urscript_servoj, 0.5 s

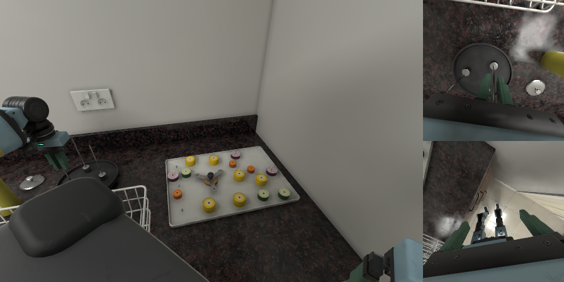R joints 164 15 -137 134 135 -44 72, 271 -111 239, 9 0 -100, 0 -100 0, 110. L joints 118 110 -104 82 82 -94 14, 182 741 128, 2 0 -100, -66 75 -1, 15. Torso joints 522. Base. Head 35 34. Camera 77 51 554, 68 47 -56, 57 -82 0
servoj([2.8582, 0.2676, -2.3904, 2.3455, 2.3539, -0.7612, 1.2612]) # right
rq_move(0) # right
servoj([2.0597, 1.9273, -1.8204, 1.4393, 1.4351, -1.6480, 0.2473]) # left
rq_move(219) # left
set_torso([0.522])
set_base([0.000, 0.000, 0.0000])
set_head([0.6091, 0.5947])

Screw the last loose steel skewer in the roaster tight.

servoj([2.8569, 0.2670, -2.3906, 2.3452, 2.3538, -0.7607, 1.2612]) # right
servoj([2.1112, 1.9324, -1.8482, 1.4417, 1.4099, -1.6667, 1.3985]) # left
set_base([0.000, 0.000, -0.0003])
set_head([0.6079, 0.5948])
